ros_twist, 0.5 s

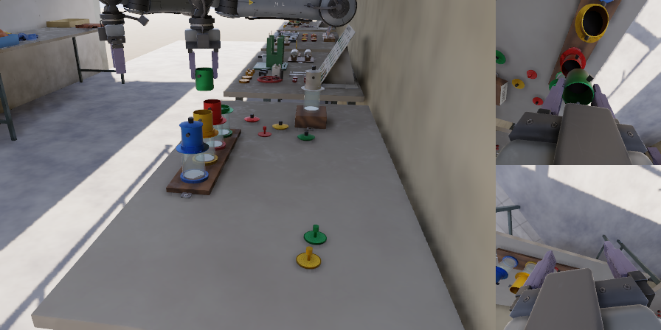R 463 6 241, 0 0 -100, 0 -100 0, 94. L 245 185 235, 0 0 -100, 97 -23 0, 52. Base. Camera 544 1311 469, -33 -85 -41, -93 36 0

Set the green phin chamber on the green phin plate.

right_twist: {linear: {x: 0.000, y: 0.000, z: 0.000}, angular: {x: 0.00, y: 0.00, z: 0.00}}
right_gripper: {position: 0.094}
left_twist: {linear: {x: -0.115, y: -0.134, z: -0.066}, angular: {x: 0.00, y: 0.01, z: 0.28}}
left_gripper: {position: 0.045}
cmd_vel: {linear: {x: 0.000, y: 0.000}, angular: {z: 0.000}}
